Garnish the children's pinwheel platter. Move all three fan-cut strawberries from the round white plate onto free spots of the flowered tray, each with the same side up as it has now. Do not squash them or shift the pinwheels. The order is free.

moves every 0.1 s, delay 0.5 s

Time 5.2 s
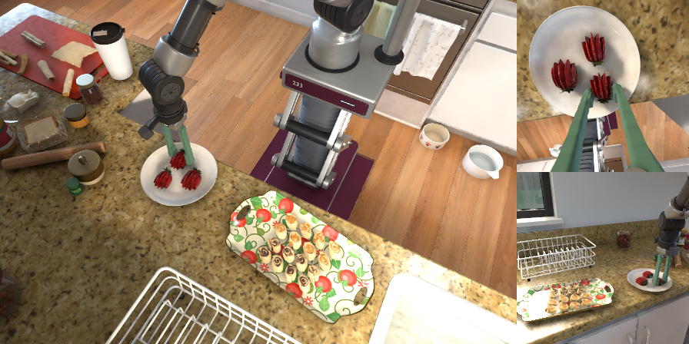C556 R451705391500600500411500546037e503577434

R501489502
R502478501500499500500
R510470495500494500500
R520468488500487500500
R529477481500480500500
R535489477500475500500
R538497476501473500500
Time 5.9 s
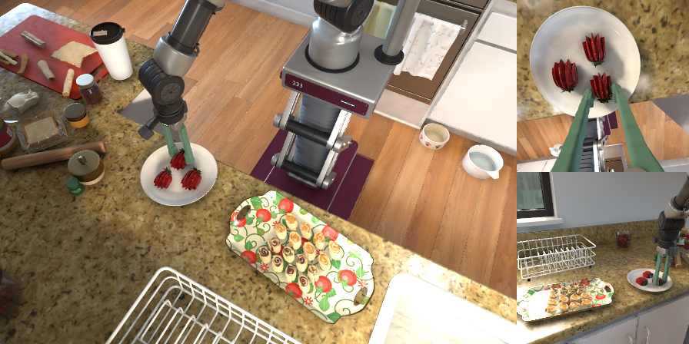C556 R451703391500600500411500546034e504576434

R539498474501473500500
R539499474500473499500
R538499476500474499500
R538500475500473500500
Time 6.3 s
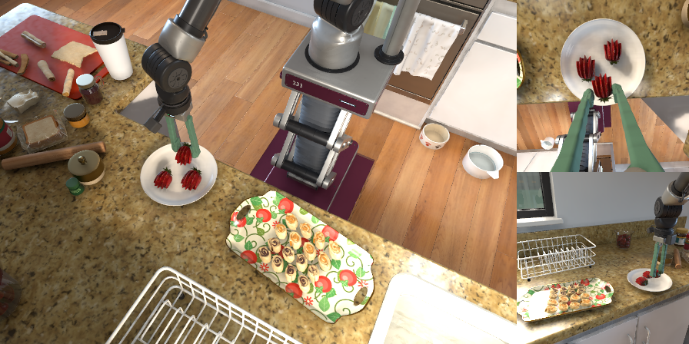C556 R458692386499600500404500529036e510569437

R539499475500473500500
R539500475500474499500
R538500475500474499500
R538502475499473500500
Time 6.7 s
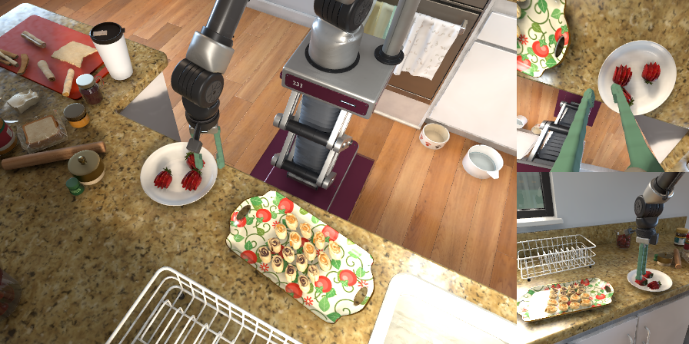C556 R474691375500600500401500489034e516568434

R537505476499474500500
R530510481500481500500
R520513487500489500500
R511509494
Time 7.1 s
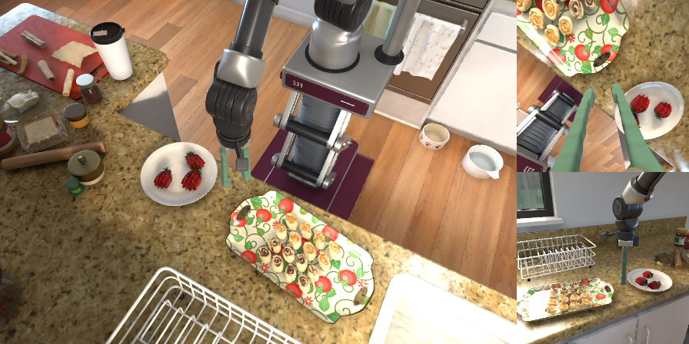C556 R491691364500600501413500451034e520568429

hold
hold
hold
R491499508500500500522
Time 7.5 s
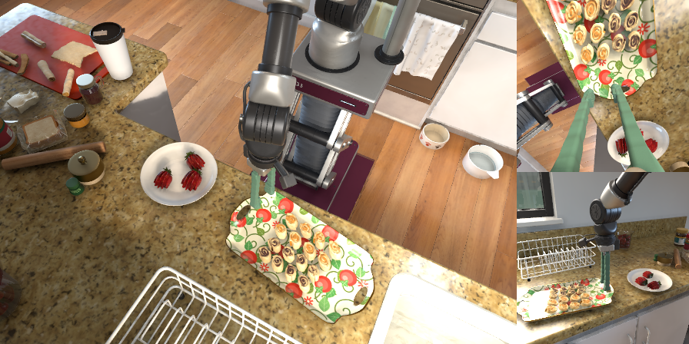C556 R506694354500600501436500423034e524571423

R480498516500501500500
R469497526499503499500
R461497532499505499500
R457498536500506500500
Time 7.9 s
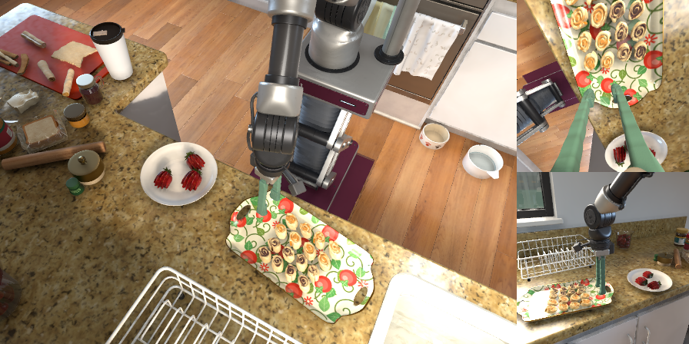C556 R509696352500600501439500421034e524573421

R456498536500506500500
R456498536500505500500
R455497537500505500500
R456497536500506500500
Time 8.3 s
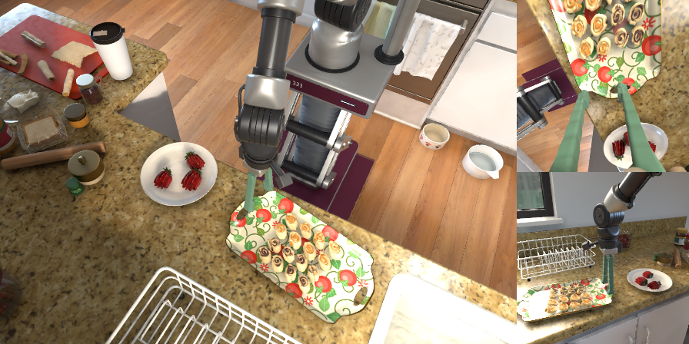C556 R501696357500600500437500422056e520571426

R457497535500506501500
R465498530500504501500
R473499524500502500500
R486499513
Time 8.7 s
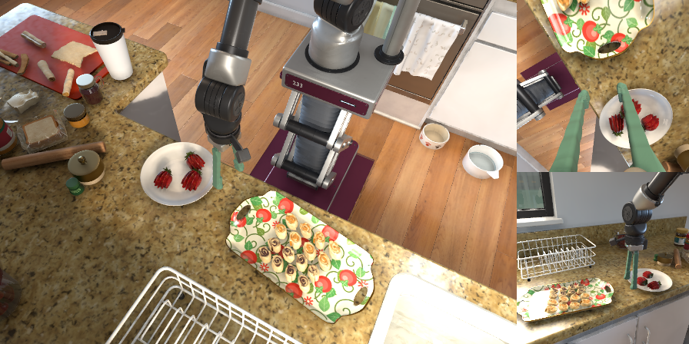C556 R481695372501600500431500428056e512569435

R496499505
hold
hold
R497505503500499501486
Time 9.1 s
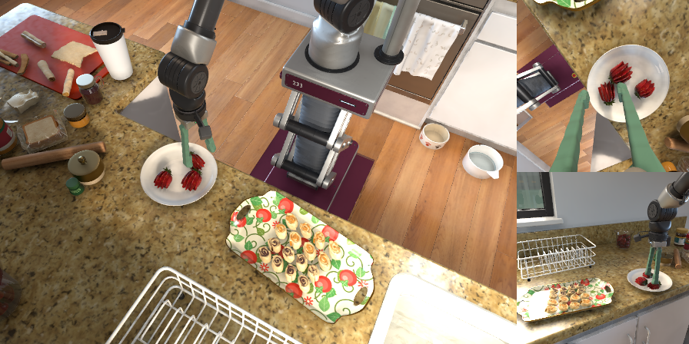C556 R463695386500600499426500433056e504570444

R494512504
R496517504500499501500
R498518503
R500515502
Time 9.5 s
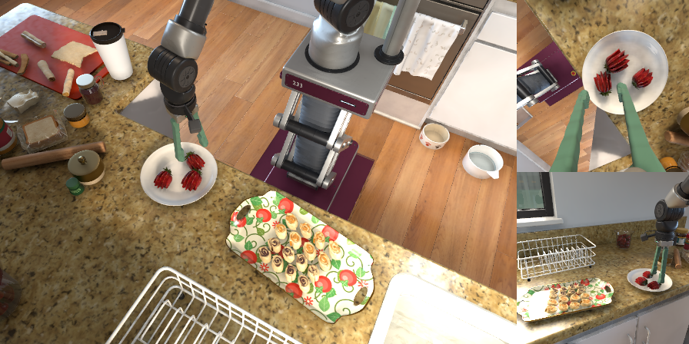C556 R460695389501600499425500433056e502570445

R500510501500500500500
R501505501
hold
hold
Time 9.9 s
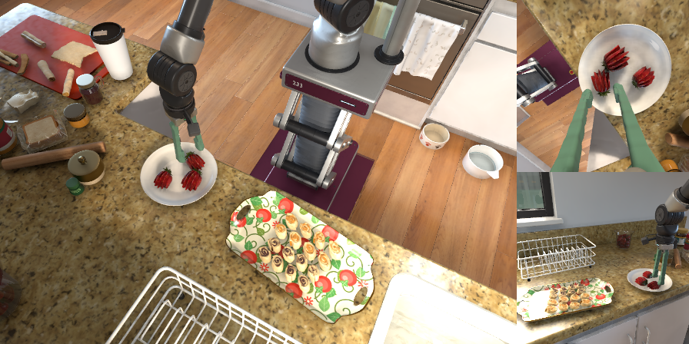C556 R458699390500600500426500433042e500572444

R501499502500500500495
hold
hold
R500499501
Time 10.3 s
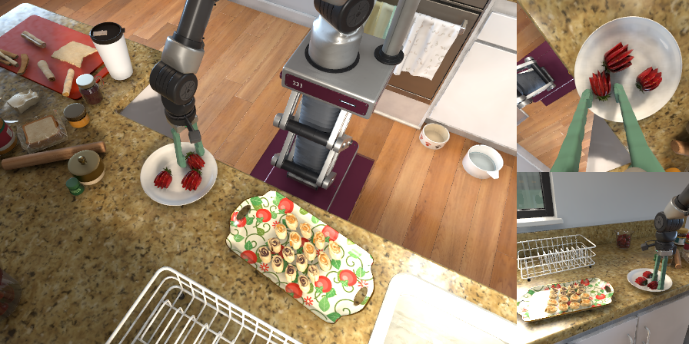C556 R457704390500600500426500432042e498575443

hold
hold
hold
R502499500500500500505
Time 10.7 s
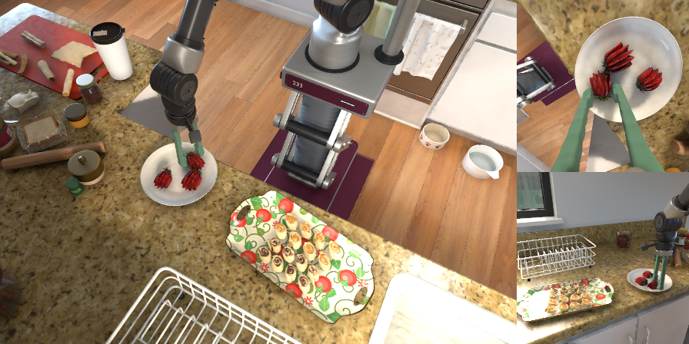C556 R458704390500600500426500432037e499575443

hold
R503499499
R503499498499500500496
R503499499
hold
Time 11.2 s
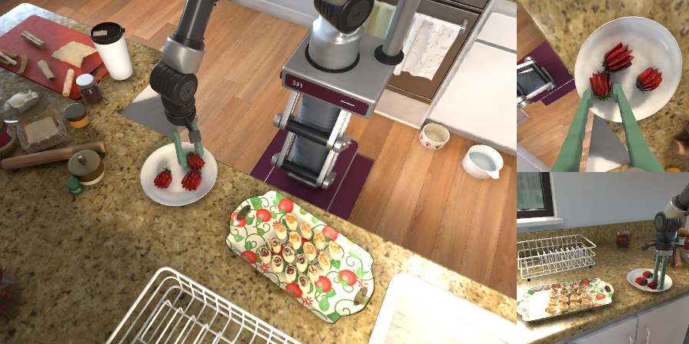C556 R457704390500600500426500432037e498575442

hold
hold
hold
hold
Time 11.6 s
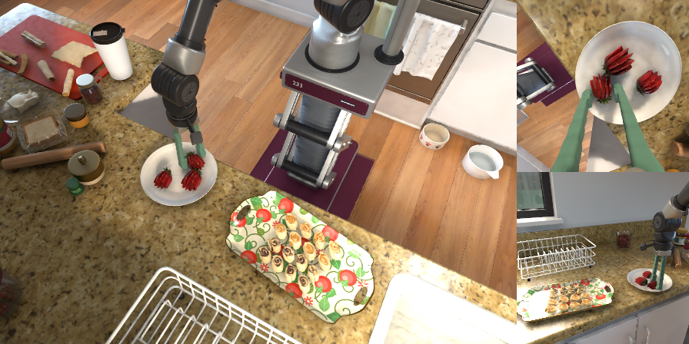C556 R458704389500600500426500432038e499575442

R501499501500500500497
hold
hold
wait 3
R500493502
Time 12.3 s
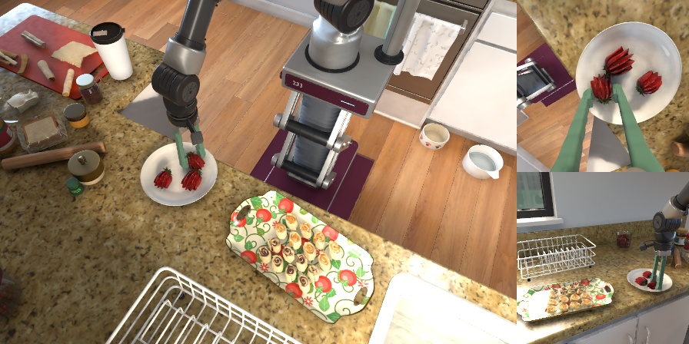C556 R459704389500600500426500432035e499575442

R500486502
R501479501
R501476501
R501477501
R501482502
R501489502
hold
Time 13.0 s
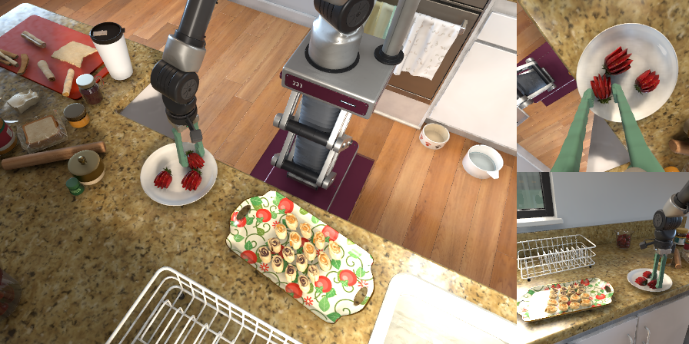C556 R458702389500600500426500432035e500574443

hold
hold
R501499501
hold
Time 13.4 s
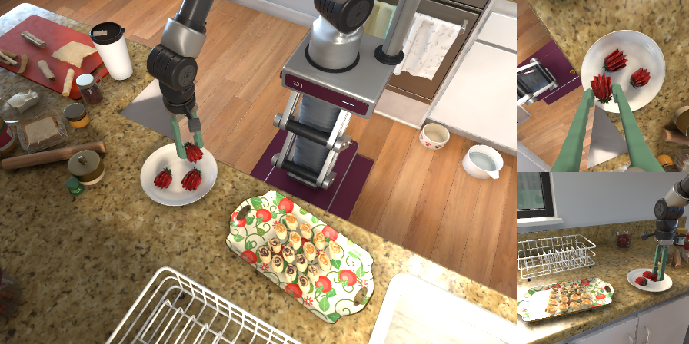C556 R459693389500600500426500432035e503569446

hold
hold
R506499497
R513499492500499500500
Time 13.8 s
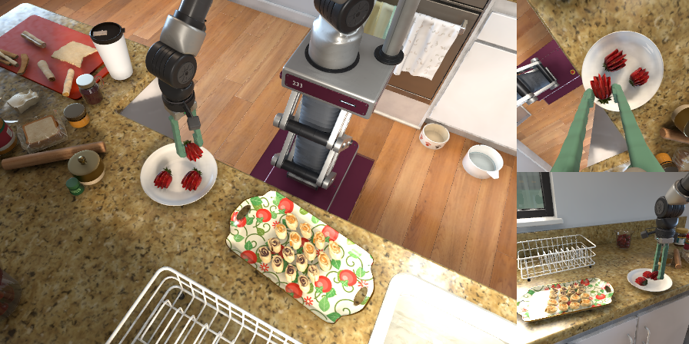C556 R459692389500600500426500432035e503569446

R521498486500498501500
R527497481500497501500
R532497476500496500500
R536498474500496499500
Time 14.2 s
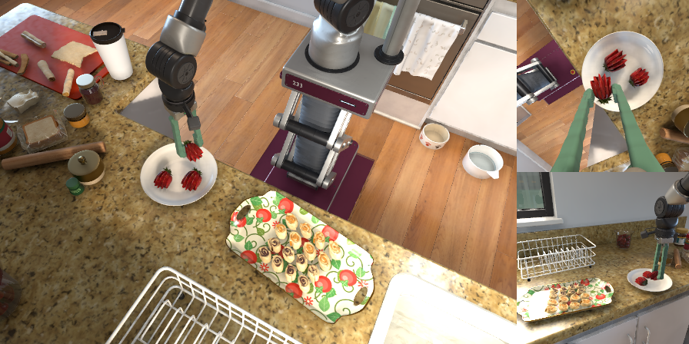C556 R459692389500600500426500432035e503569446

R538498473500496500500
R538497473500496500500
R539497472499496500500
R538498472499495499500
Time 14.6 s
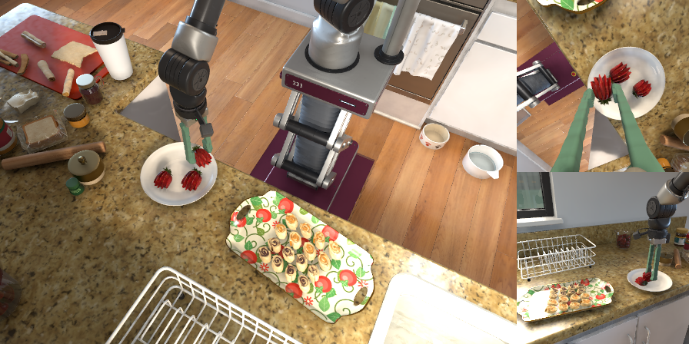C556 R467692383499600500428499431035e507568443

R538498473500495499500
R537499473500496500500
R535502475500497500500
R532505478499498500500
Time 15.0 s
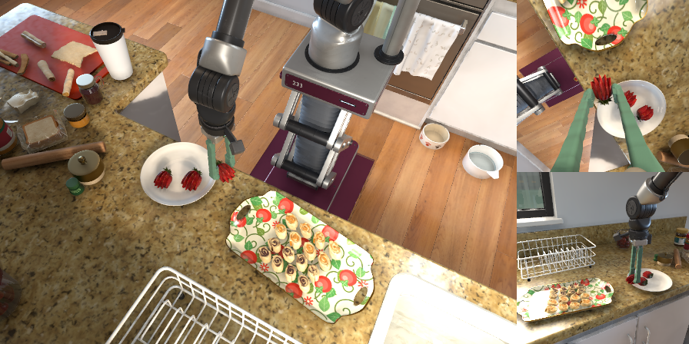C556 R482691371499600501432500426035e514568436

R522510485499499500500
R513512492
R506508497
hold
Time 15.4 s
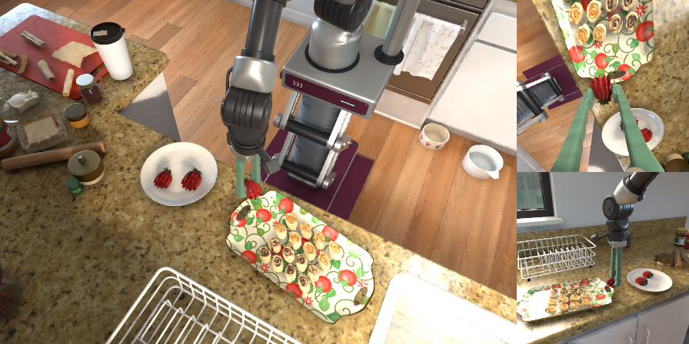C556 R498691359500600500437500422035e520569429

R500499502
hold
hold
R501499501
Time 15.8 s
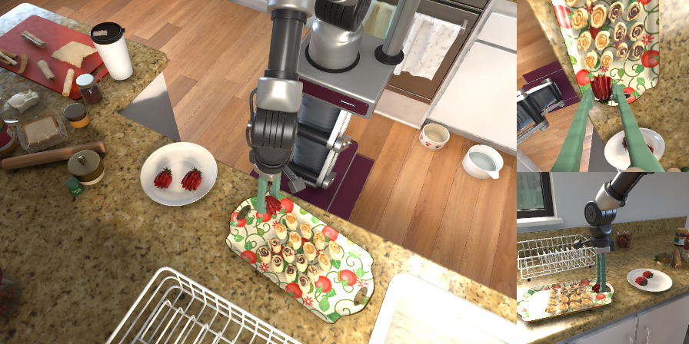C556 R509695352499600500439500421035e524572422

R500504501
R498513501
R497519500500500499500
R499518501
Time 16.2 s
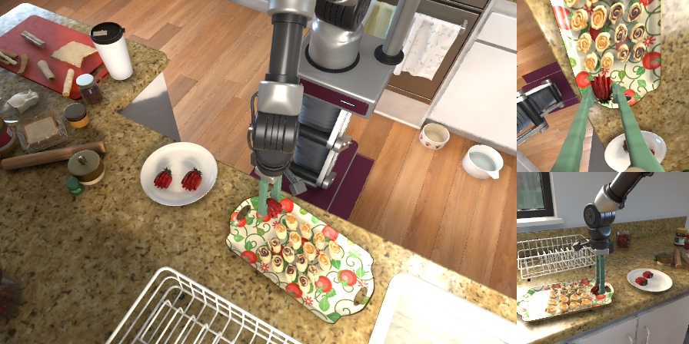C556 R509696351499600500439500421035e524572422

R500512501500500500507
R501505501
R501500501
hold
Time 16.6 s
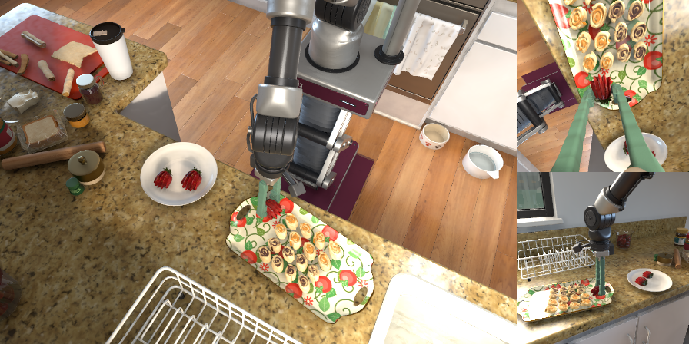C556 R508698351500600500439500421035e523574421

hold
hold
R501489501
R499477502500501500500
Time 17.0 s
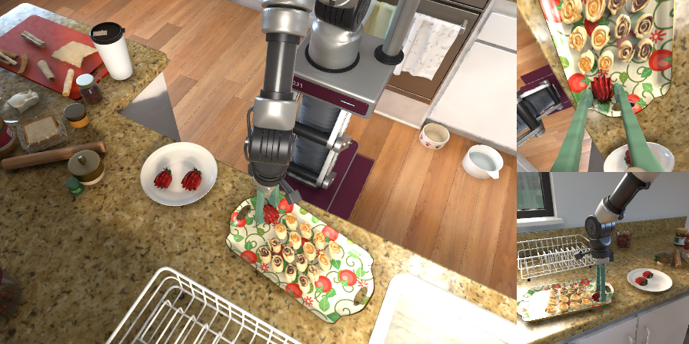C556 R508704351500600501439501421042e521577418

R489470506500507500500
R478471511500513500514
R468480514500520500500
R462490516500525500500
R459497518500527500500
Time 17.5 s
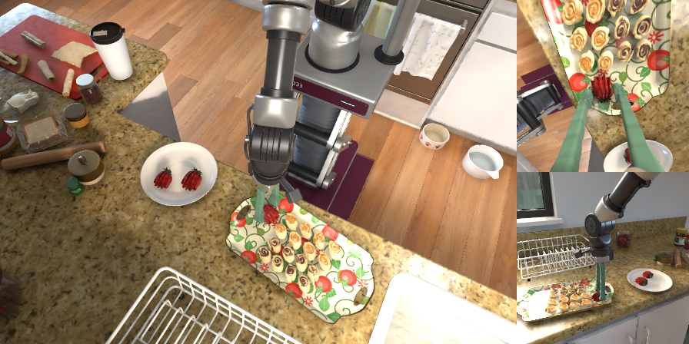C556 R508701351500600500439500421042e522576419

R458499518500527500500
R459499517500527500500
R459499518500527501500
R459499518500527501500
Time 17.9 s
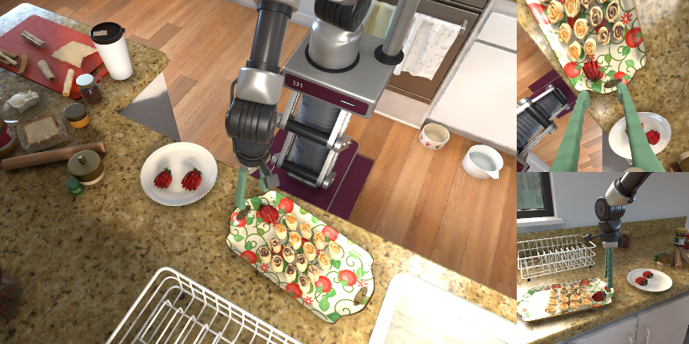C556 R497691355500600500422500437056e521571425

R459499518499527500500
R458499517499527500500
R458500518500527501500
R460502518500527501500
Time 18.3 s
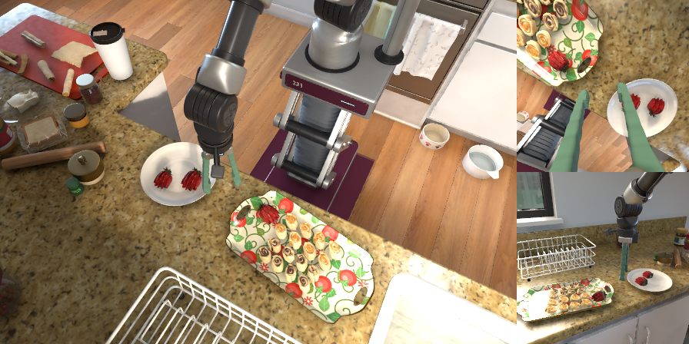C556 R479691362500600500404500473056e516572428

R461504517500526501500
R467507515500519500500
R476510511500512500500
R488507506
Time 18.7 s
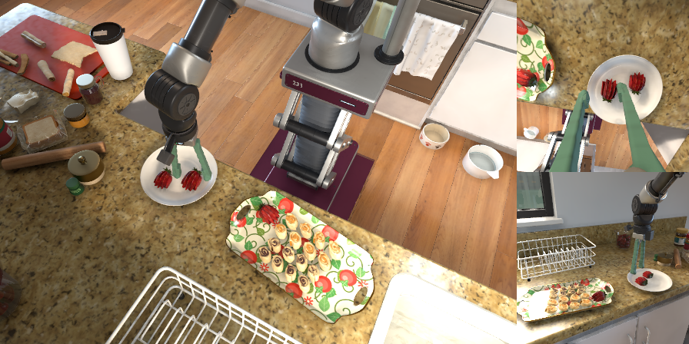C556 R460691369500600500401500514056e510575429

R497502503
hold
hold
R500506501499500501486
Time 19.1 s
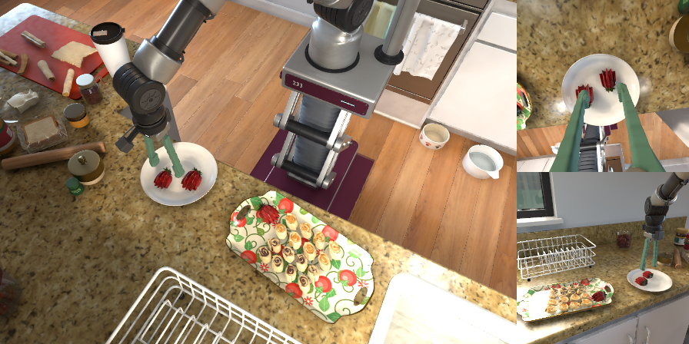C556 R444694375500600500411500545056e503581429

R499513502
R499518502
R500519502
R501515501
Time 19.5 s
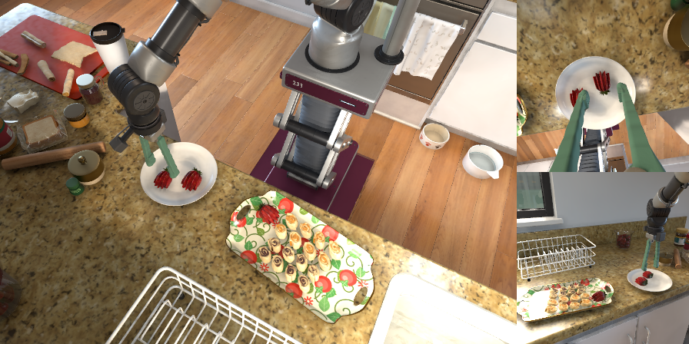C556 R442695375500600501412500547056e501583429

R501510501
R501505501
hold
hold
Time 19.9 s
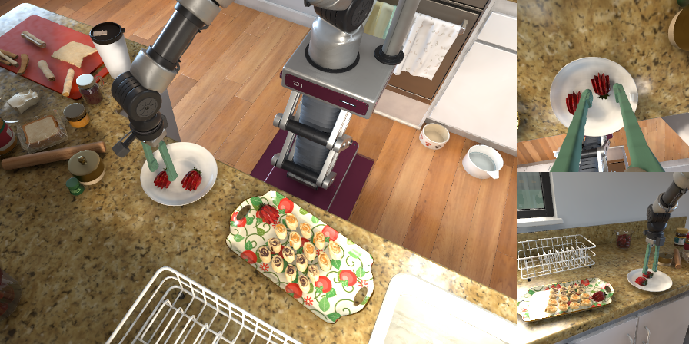C556 R442702376499600500412500547042e500585428

R501499502500499500495
R501499502
hold
hold
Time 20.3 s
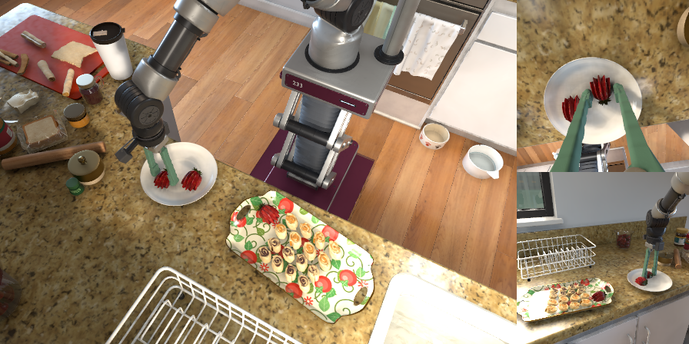C556 R442706375499600500412499547042e498588426

hold
hold
R502499501
R503499500499500500497
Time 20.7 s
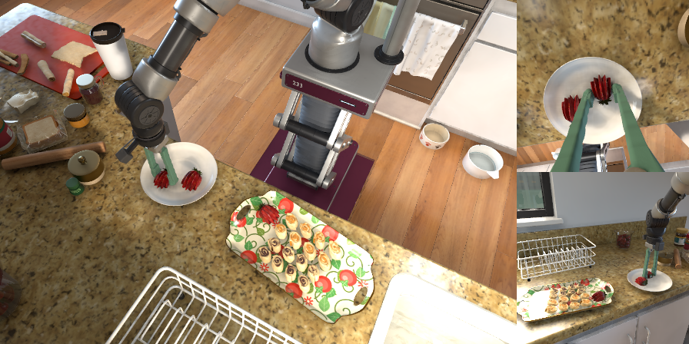C556 R442706375499600500412499547037e498588426

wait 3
R501488502
R502477501
R507469498500496500500
R513469493500490500500
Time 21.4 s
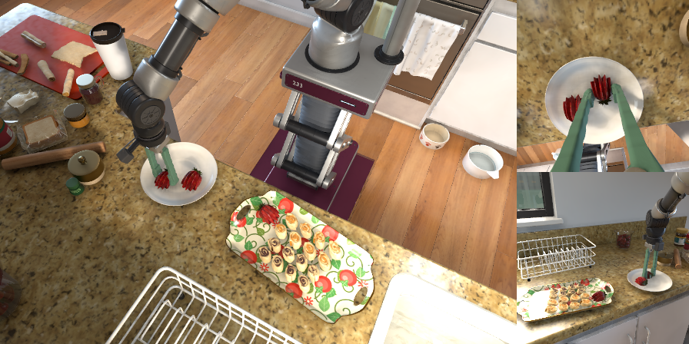C556 R442706375499600499412500547034e498587427

R519477489501485500500
R524487486501483500500
R526495484500482500500
R526497484500482500500
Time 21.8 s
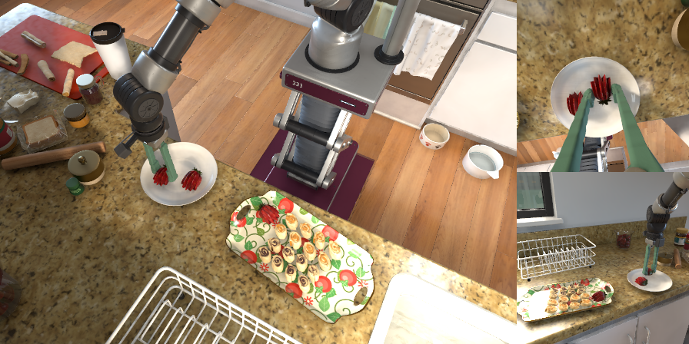C556 R443700375499600499411500546034e500585428

R526498484500482500500
R526499483500482500500
R526499483500481500500
R526499484500481500500
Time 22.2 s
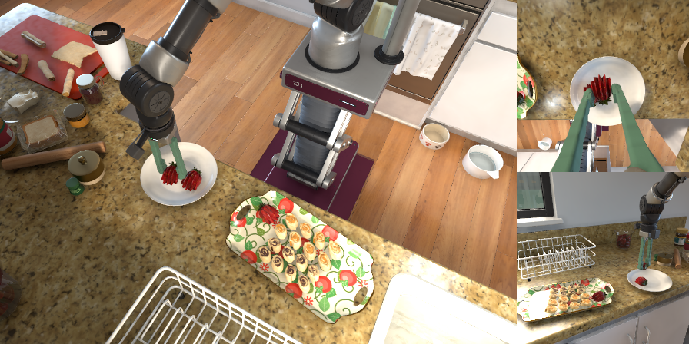C556 R451691369499600500403500525034e505580428

R526499484500482499500
R526499484500482500500
R526499484500482500500
R526499484500482500500
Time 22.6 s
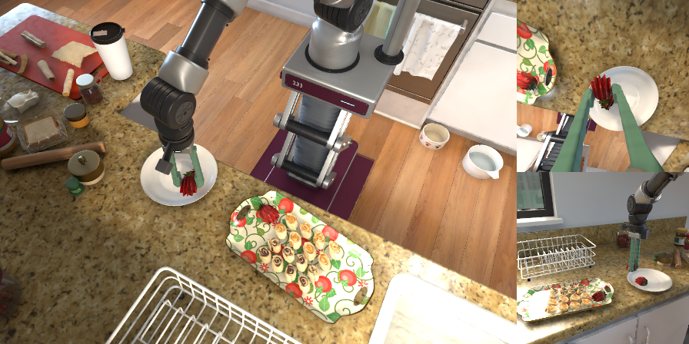C556 R462691362499600500400499498034e509578426

R526499484500482500500
R526500484500481500500
R526500484500481500500
R526501484500482500500
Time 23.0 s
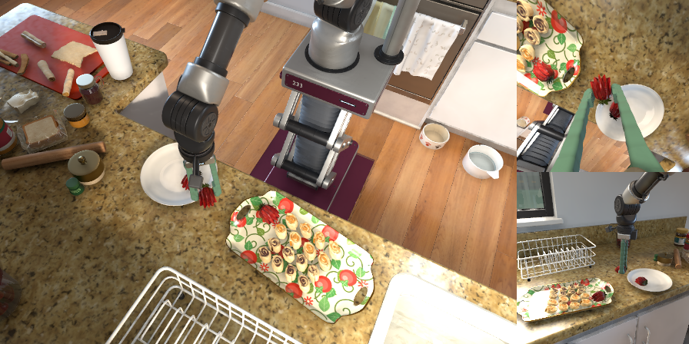C556 R473691354500600500405500470034e512578424

R526502483500482500500
R525505484500483500500
R521510487500486500500
R516514491499490499500
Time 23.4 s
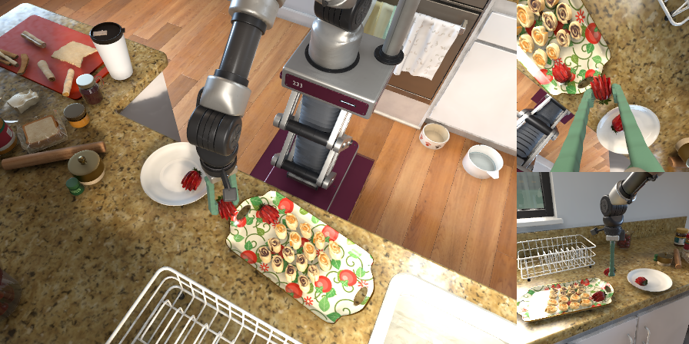C556 R484691347500600500416500445034e515579421

R509510496499495499500
R503503500
hold
hold
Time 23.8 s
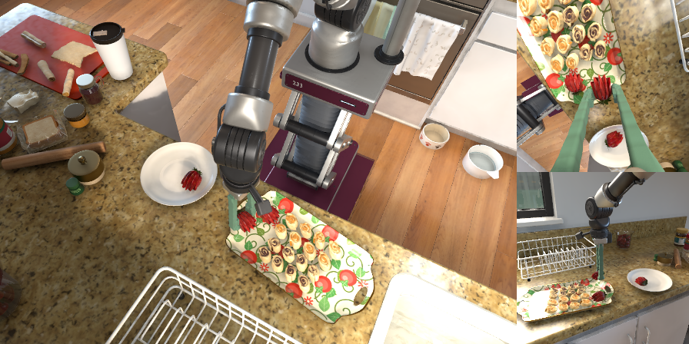C556 R495693339500600501433500425034e518581416

hold
R502509501500499501500
R503518501500498501500
R502520501500498500500
